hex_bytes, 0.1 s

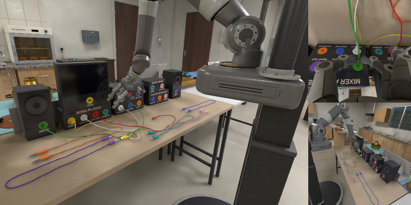R -159 321 973, -37 88 29, -70 -5 -71, 6, tips 0 -18 158, 30 93 177, 0 11 161, -30 94 177. Base. Camera 437, 1 32 95, 100 -4 0

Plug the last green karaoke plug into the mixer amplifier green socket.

7F87FF80B800800800FFF800800800800800800800800800800800800800800800
